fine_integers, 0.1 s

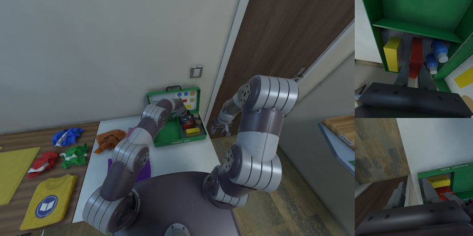R 366 -312 219, 8 0 -100, 0 100 0, 45. L 532 -174 123, 1 -38 -93, 100 3 0, 26. Base. Head -9 52. Camera 18 -13 840, 61 -9 -78, -15 -99 0
36619,-31245,21859,-8,30591,13,4541,53211,-17376,12274,19781,20302,-3846,2555,0,0,0,-1515,8996

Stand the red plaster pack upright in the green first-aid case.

36628,-31257,21853,-10,30582,8,4541,53176,-17349,11604,19786,20299,-3843,2457,4,-1,0,-1520,8994
